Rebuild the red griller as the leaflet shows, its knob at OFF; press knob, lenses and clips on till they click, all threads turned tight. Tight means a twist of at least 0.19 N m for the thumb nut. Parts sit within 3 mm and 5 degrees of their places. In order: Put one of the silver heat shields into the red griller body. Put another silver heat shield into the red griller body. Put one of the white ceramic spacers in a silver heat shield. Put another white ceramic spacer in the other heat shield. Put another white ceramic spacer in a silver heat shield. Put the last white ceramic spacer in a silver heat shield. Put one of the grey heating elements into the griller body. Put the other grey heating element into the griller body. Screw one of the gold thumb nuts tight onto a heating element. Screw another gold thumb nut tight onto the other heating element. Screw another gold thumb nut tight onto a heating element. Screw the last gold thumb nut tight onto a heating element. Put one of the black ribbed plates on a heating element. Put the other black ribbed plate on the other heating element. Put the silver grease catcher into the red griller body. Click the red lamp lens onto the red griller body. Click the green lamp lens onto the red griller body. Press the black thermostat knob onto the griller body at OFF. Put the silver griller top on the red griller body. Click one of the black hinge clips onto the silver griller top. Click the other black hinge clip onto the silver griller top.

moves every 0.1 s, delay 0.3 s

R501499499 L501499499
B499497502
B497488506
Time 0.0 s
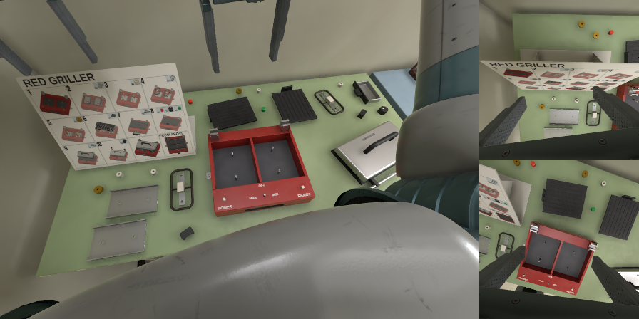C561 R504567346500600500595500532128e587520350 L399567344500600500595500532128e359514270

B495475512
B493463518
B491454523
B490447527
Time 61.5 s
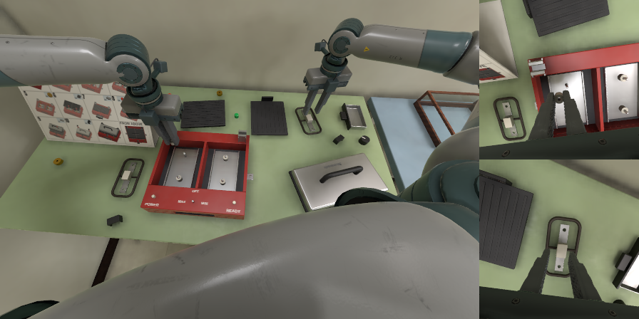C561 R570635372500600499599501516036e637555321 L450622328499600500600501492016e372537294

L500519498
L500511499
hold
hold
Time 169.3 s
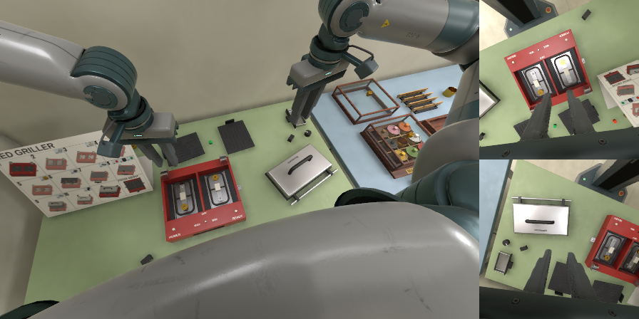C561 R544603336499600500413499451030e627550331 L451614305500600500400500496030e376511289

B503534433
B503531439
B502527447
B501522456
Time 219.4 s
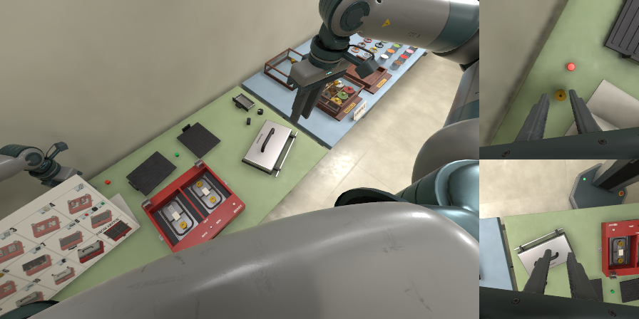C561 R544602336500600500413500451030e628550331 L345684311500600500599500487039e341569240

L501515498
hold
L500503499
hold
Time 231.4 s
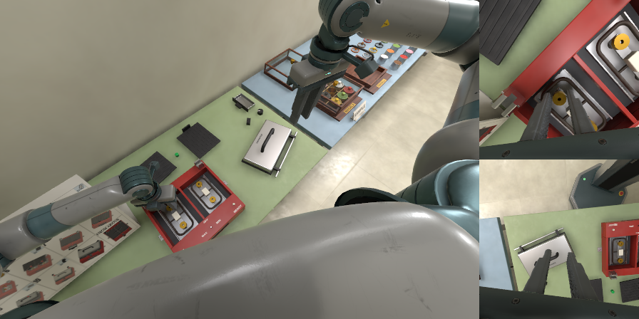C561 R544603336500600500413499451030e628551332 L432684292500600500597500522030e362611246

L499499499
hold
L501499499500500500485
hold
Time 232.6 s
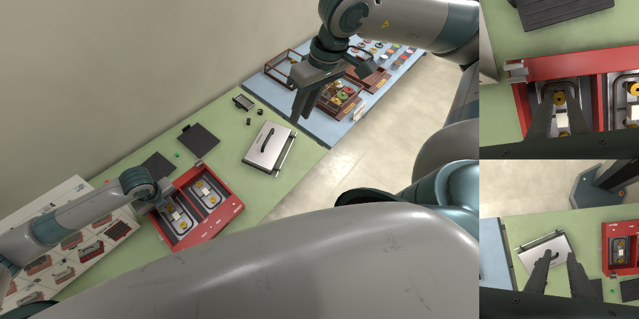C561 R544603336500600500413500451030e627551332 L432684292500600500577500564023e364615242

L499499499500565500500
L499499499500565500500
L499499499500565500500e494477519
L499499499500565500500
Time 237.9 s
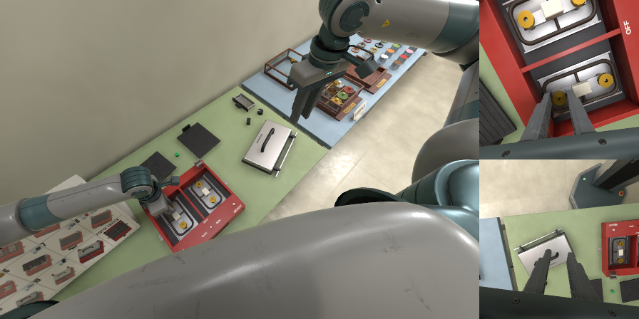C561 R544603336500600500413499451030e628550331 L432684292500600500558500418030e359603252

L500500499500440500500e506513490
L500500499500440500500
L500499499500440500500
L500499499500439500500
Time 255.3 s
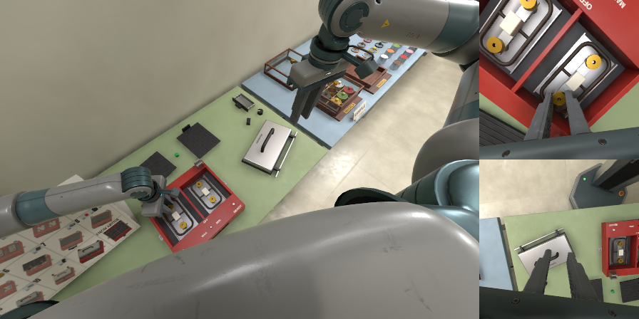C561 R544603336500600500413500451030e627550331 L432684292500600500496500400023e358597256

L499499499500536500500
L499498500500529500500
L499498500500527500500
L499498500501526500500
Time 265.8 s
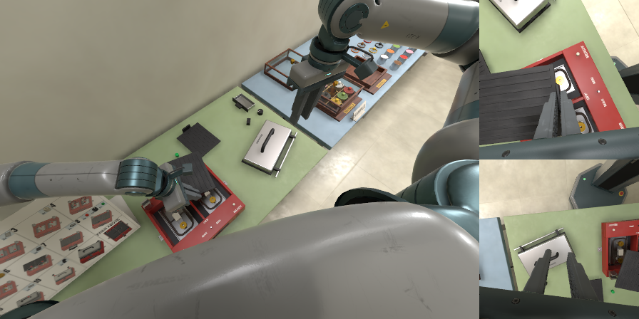C561 R544603336500600500413500451030e628551331 L468656295526595517550502413007e366589275

L508527496
L502522498
L499513499
L499505499
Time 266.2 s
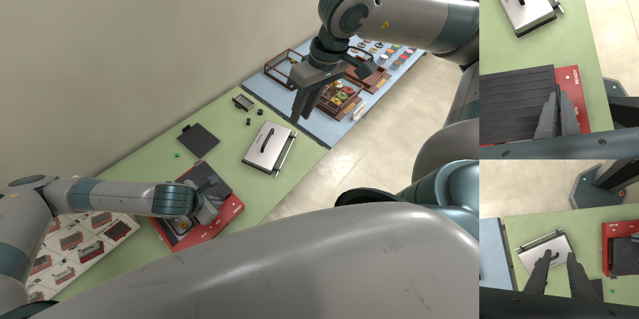C561 R544603336499600500413499451030e627551331 L483664291527593524567500426007e380609276

hold
hold
hold
hold
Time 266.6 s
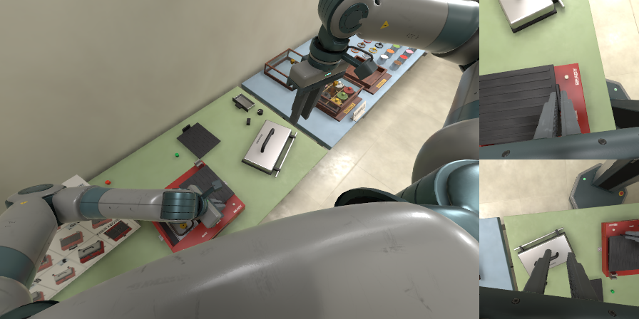C561 R544603336500600500413500451030e628551331 L484671291527593525568499427007e381612273

L499498499502500501500
hold
L498499499
L497500499
L496502500e496497500
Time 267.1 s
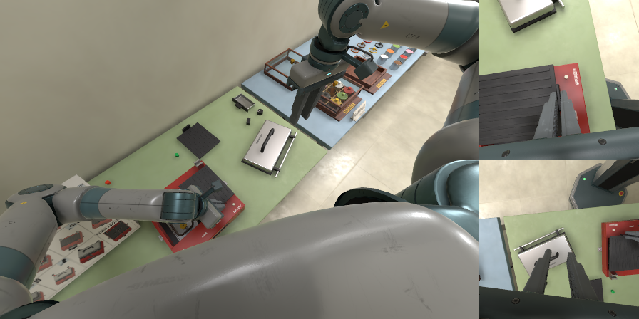C561 R544603336500600500413499451030e627551331 L484671291527593525568500427007e381613273

L496502501502500501500e496498500
L495503501e494499498
L495503501502499501500e494500497
L496503500502499501500e496500498
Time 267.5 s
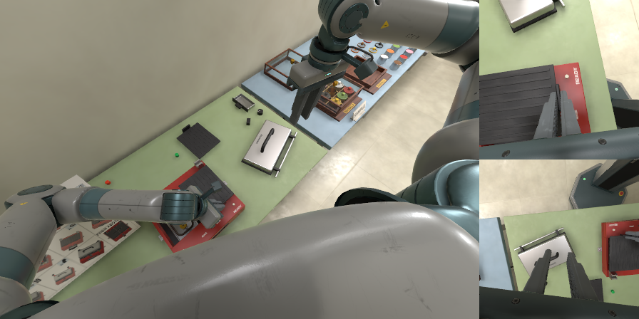C561 R544603336499600500413499451030e627551331 L483671291527593525568500427007e381612273

L497503500
L498504500502500501500
L498504500
L498504499
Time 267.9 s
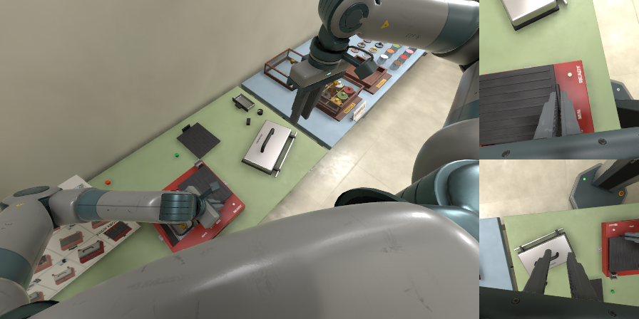C561 R544603336500600500413499451030e627551331 L482673291527593526569501427007e379612272

L498503499
L499503499
L499502500
hold
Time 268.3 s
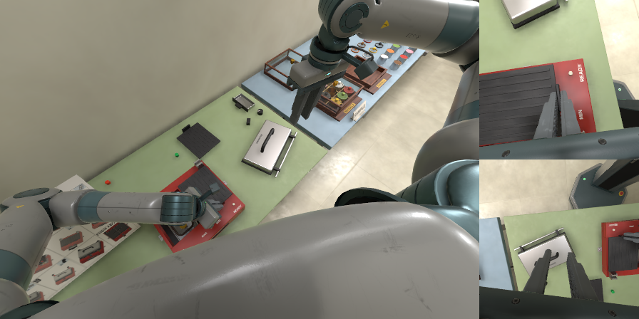C561 R544603336499600500413499451030e627551331 L482675292527593527569501427007e379613271

hold
L499501500500500500510
hold
hold
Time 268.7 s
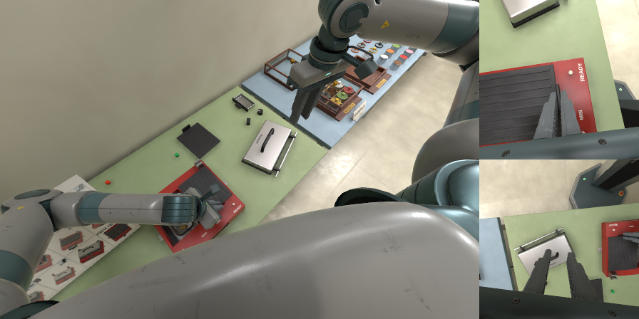C561 R544603336500600500413499451030e627551331 L482676292527593527569501427007e379613270

hold
hold
L499500499500500500500
hold
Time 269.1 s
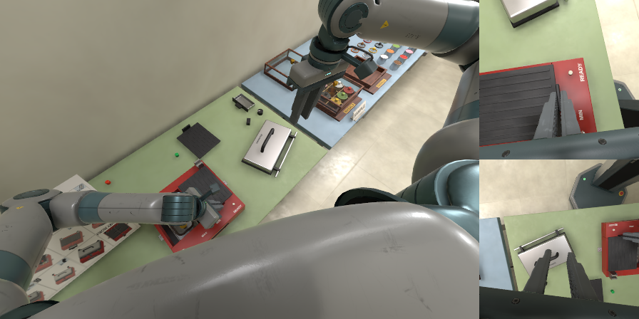C561 R544603336500600500413499451030e627551332 L482676292527593527569501427007e379613270

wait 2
L499493498499500501500
L498482498498500502500
L498474498494500506500
L498473496490500510500
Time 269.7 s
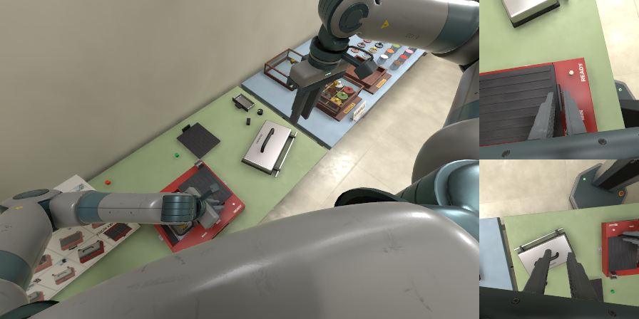C561 R544603336500600500413499451030e627551331 L482676292527593527569501427017e379613270

L496477495486500514500
L496481494484500515500
L496485494485500514500
L496488494488500512500
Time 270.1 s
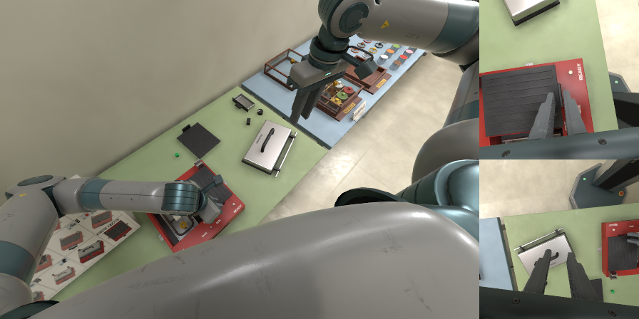C561 R544603336500600500413500451030e627551331 L481668291519596519569501427017e383609278

L497492496492500508500
L498495497
hold
hold
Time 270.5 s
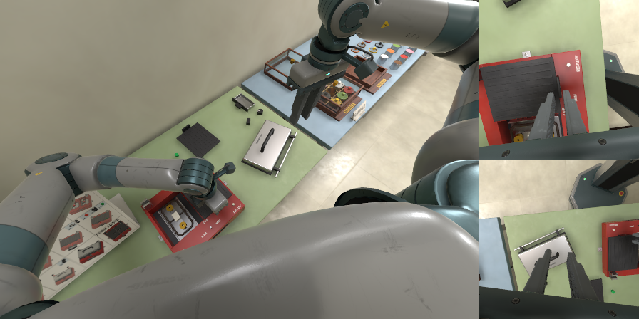C561 R544603336500600500413499451030e627551331 L479663290503600502569500427017e392603290

hold
hold
hold
L499500499
hold
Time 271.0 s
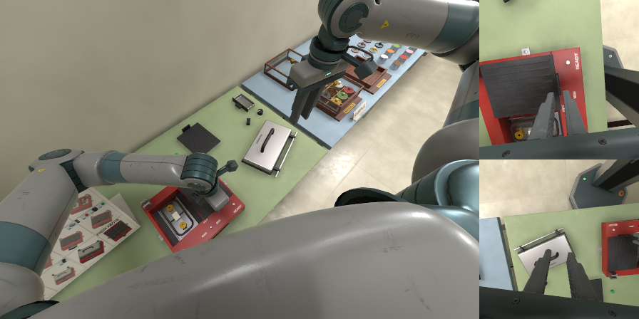C561 R544603336500600500413499451030e627551331 L479662290501600500569499427017e395602292

L498501498
L499500498
hold
hold
B500500501
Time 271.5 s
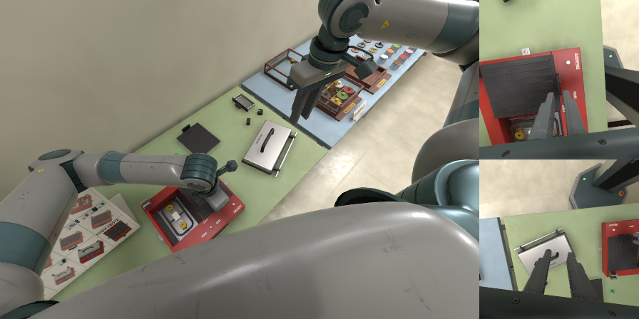C561 R544603336500600500413499451030e627551331 L479663290501600500569499427017e394603292

B499498507
B498495517
B498492529
B497490539
B496487548
B495484556
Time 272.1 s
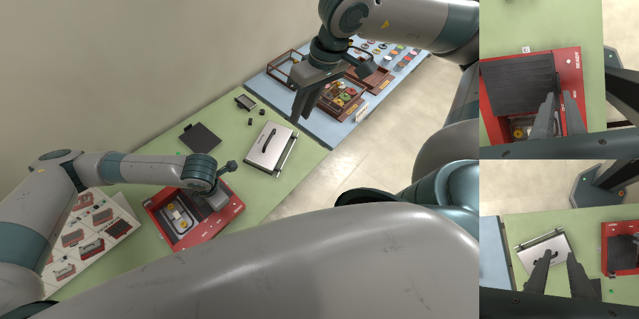C561 R544603336499600500413499451030e627551331 L479663289501600500569499427017e395603292

B495482564
B495481570
B494480574
B494480576
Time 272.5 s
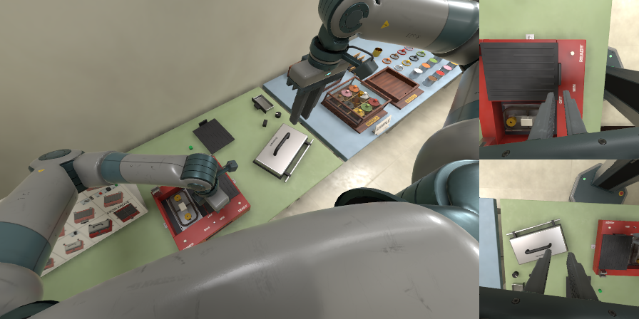C561 R544603336500600500413499451030e627551331 L479663290501600500569499427017e395603292

B494479577
B494479577
B494479576
B495480572
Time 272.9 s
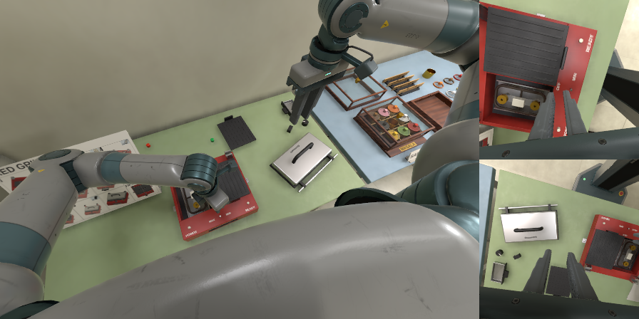C561 R544603336499600500413499451030e627551331 L479663289501600500569499427017e394603292

B495482567
B495484560
B496486552
B497488544
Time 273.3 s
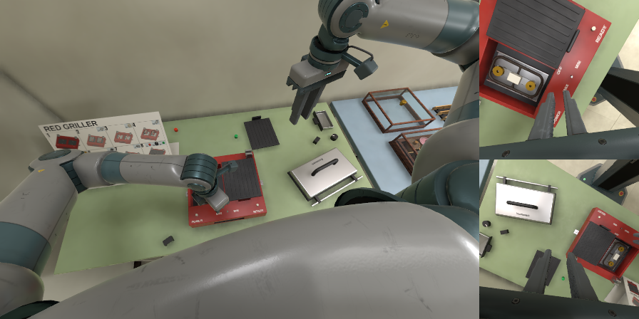C561 R544603336500600500413499451030e627551331 L479663290501600500569499427017e394603292

B497491534
B498494523
B499497512
hold
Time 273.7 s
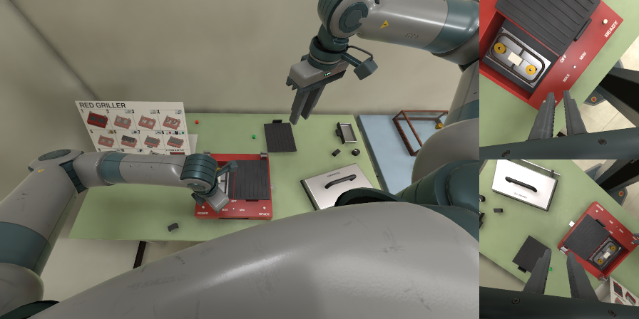C561 R544603336500600500413499451030e627551331 L479663290501600500569499427017e394603292

hold
hold
R501501504500497500500 L495490499
R503505511500494500500 L488481498
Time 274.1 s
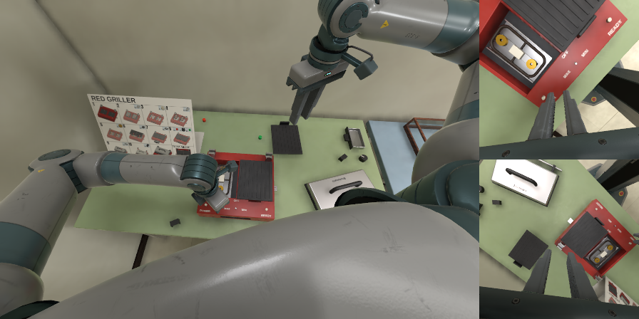C561 R544603336500600500413499451030e627551331 L479663289501600500569499427017e394603292

R505516523500490500500 L471477498
R507528533500486500500 L455479498
R508537539501483500500 L441485497
R509541541501482500500 L436490497
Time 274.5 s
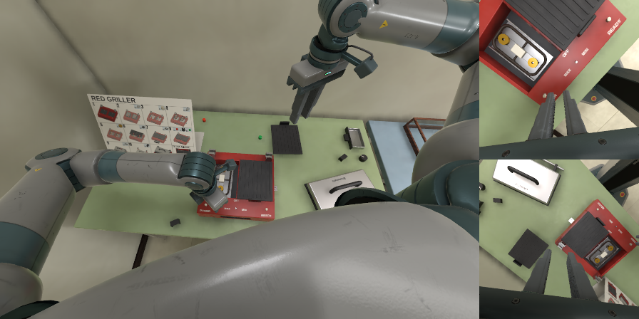C561 R544604338500600500414499448030e628551331 L478660289501600500569499427017e393601292

R509543541501481500500 L433494496
R510543541501481500497 L433495496
R510543541502481500500 L434495496
R510543542502482500500e492513505 L434494497
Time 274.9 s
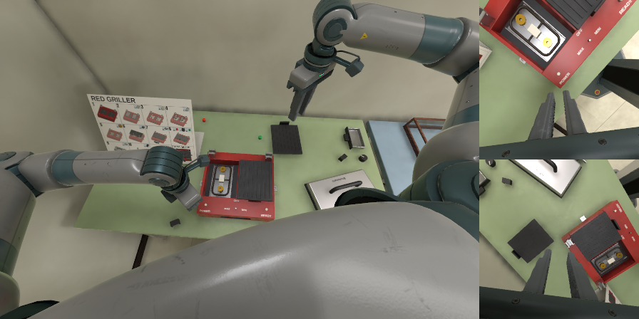C561 R547616351499600499426499433030e629557329 L459654289501600500569499427017e374592283

R510544542502482500500 L433494497500500501500
R510544542502482500500 L433495497
R510544541501481500500 L433495497e469469440
R509543542501481500500 L435495497e475470443
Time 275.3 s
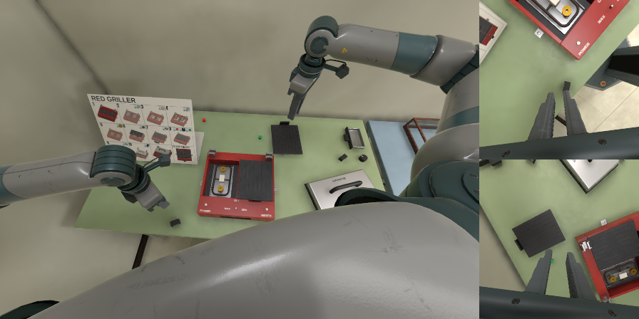C561 R551632366500600499444499417027e628563330 L435652288501600500569499427017e354582262

R510543542501481500500 L445496497
R510543542502482500500 L459497498501500501500
R510542541502482500500 L477498498
R509541539502483500500 L490498499
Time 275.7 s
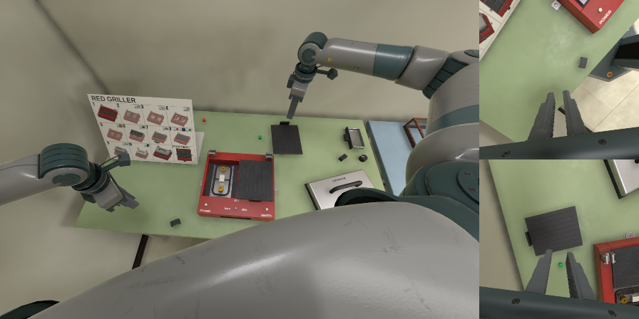C561 R555648382500600498464498407027e623568333 L411650288501600499569499427017e341571240

R508539534502485500500
R507535528502488500500
R504527519501492500500
R502519510501495500500
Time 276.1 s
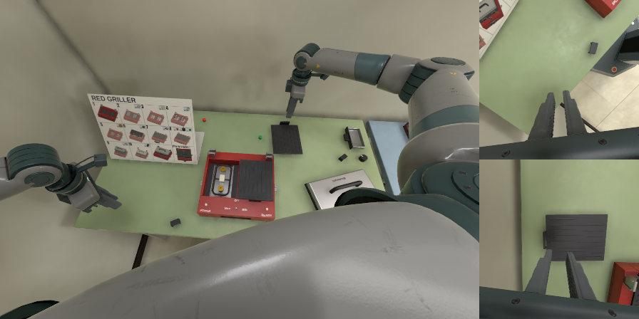C561 R559664397500600499486499401027e615575337 L400650287500600500569500427017e339567230

R500510503
hold
R500500500
hold
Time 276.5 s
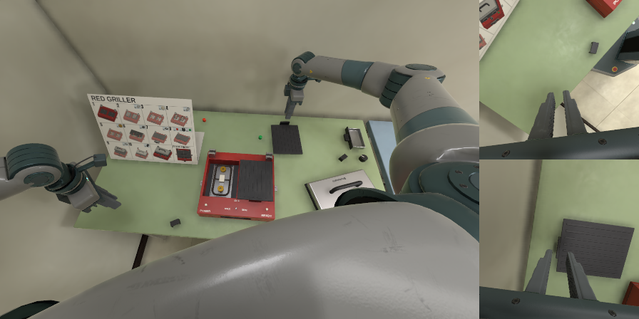C561 R561675405500600499498499400027e608580339 L400650287500600500569500427017e339567230

hold
hold
hold
R499498498
R498498498
